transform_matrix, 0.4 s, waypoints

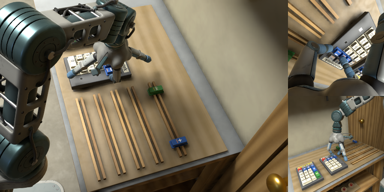R 448 322 63, -4 19 -98, -23 95 19, 31, tips 0 -24 157, 123 0 139, 0 25 158, -123 0 139. Camera 406 -336 865, 14 56 -82, 99 -10 10
matrix: -0.972 -0.231 -0.042 0.448 -0.235 0.954 0.188 0.322 -0.003 0.193 -0.981 0.063; gripper: 0.031; thumb: 0.000 -0.024 0.157; index: 0.123 0.000 0.139; middle: 0.000 0.025 0.158; ring: -0.123 0.000 0.139

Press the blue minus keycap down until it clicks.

matrix: -0.972 -0.232 -0.037 0.452 -0.235 0.961 0.144 0.307 0.002 0.149 -0.989 0.053; index: 0.124 0.000 0.138; ring: -0.124 0.000 0.138
